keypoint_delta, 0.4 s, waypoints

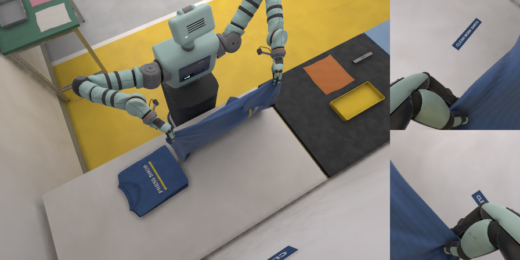R -116 823 284, 31 87 -38, 74 -47 -49, 0, tips 10 31 105, 18 39 104, 3 39 105. L 357 832 559, 8 83 -55, 3 55 84, 0, tips 13 -29 105, 18 -41 105, 4 -40 106. Base. Camera 2051, -2 93 36, 100 3 0

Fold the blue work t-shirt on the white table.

R499500500t507533483i496480488m502489494 L504492484510506512512507511t504465482i497521488m502512492 B500500500
